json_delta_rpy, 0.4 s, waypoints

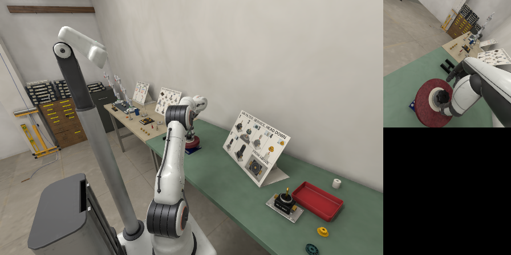R 453 598 112, 0 1 -100, -32 95 1, 51, tips 10 14 176, 21 110 178, 9 62 105, -14 57 94, -30 56 85. Base. Camera -22 -403 715, 42 79 -44, 86 -51 -10

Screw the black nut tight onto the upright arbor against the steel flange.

{"arm": {"position": {"x": -11.5, "y": -12.5, "z": -0.7}, "rotation": {"roll": -0.3, "pitch": 0.3, "yaw": -0.4}, "grip": 0.31, "thumb": {"thumb_x": 15.5, "thumb_y": 9.2, "thumb_z": 1.1}, "index": {"index_x": 0.0, "index_y": -0.4, "index_z": 0.0}, "middle": {"middle_x": -0.2, "middle_y": 0.3, "middle_z": -0.1}, "ring": {"ring_x": -0.1, "ring_y": 0.0, "ring_z": 0.2}, "little": {"little_x": 0.7, "little_y": 0.0, "little_z": -0.2}}, "base": {"forward": -0.4, "left": -0.1, "turn_left": 0.1}}
